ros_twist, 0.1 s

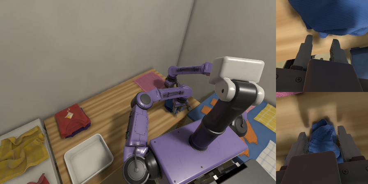R 574 -261 47, 0 0 -100, 25 -97 0, 58. L 371 -209 48, 0 0 -100, -18 -98 0, 36. Base. Camera -46 290 865, 63 -27 -73, -38 -92 1

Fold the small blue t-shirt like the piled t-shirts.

right_twist: {linear: {x: -0.005, y: -0.001, z: -0.066}, angular: {x: 0.00, y: 0.00, z: 0.00}}
right_gripper: {position: 0.058}
left_twist: {linear: {x: 0.003, y: 0.001, z: -0.063}, angular: {x: 0.00, y: 0.00, z: 0.00}}
left_gripper: {position: 0.036}
cmd_vel: {linear: {x: 0.000, y: 0.000}, angular: {z: 0.00}}
